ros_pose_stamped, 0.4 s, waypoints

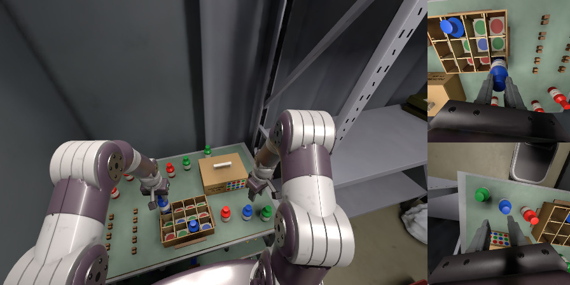R 366 -290 201, 0 0 -100, -36 93 0, 38. L 457 95 189, 9 -2 -100, 23 97 0, 26. Base. Camera 23 -21 879, 70 -18 -69, -25 -97 0
right_pose: {position: {x: 0.3660, y: -0.2897, z: 0.2009}, orientation: {x: -0.184, y: 0.983, z: -0.002, w: 0.000}}
right_gripper: {position: 0.0378}
left_pose: {position: {x: 0.4569, y: 0.0949, z: 0.1894}, orientation: {x: 0.115, y: 0.992, z: -0.006, w: 0.047}}
left_gripper: {position: 0.0259}
base: {forward: 0.0000, left: 0.0000, turn_left: 0.000}

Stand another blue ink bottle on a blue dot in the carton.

right_pose: {position: {x: 0.3658, y: -0.2898, z: 0.2009}, orientation: {x: -0.183, y: 0.983, z: -0.002, w: 0.001}}
left_pose: {position: {x: 0.4567, y: 0.0942, z: 0.1654}, orientation: {x: 0.115, y: 0.992, z: -0.006, w: 0.047}}
left_gripper: {position: 0.0211}
base: {forward: 0.0001, left: 0.0000, turn_left: 0.000}
